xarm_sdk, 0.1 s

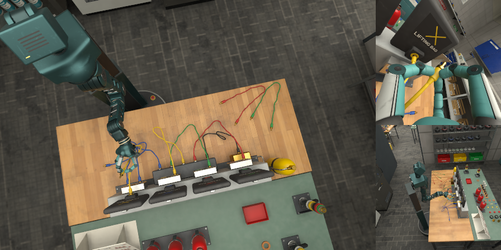R 433 -206 382, 64 -75 -19, -65 -65 39, 13, tips 0 -17 136, 9 5 133, -15 8 136. Base. Camera 571 113 1482, -11 9 -99, 62 78 0
arm.set_servo_cartesian([432.9, -206.4, 382.1, 116.3, -64.2, 16.4])
arm.set_gripper_position(76)
arm.move_thumb(0.0, -17.4, 136.4)
arm.move_index(9.0, 5.2, 132.8)
arm.move_middle(-14.7, 8.5, 136.3)
base.move(0.0, 0.0, 0.0)

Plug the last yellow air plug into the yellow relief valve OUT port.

arm.set_servo_cartesian([458.6, -156.5, 351.1, 123.3, -60.9, 19.7])
arm.set_gripper_position(2)
arm.move_thumb(0.0, -7.4, 129.2)
arm.move_index(8.7, 5.0, 134.2)
arm.move_middle(-1.7, -3.5, 122.3)
base.move(0.3, 0.0, 0.0)
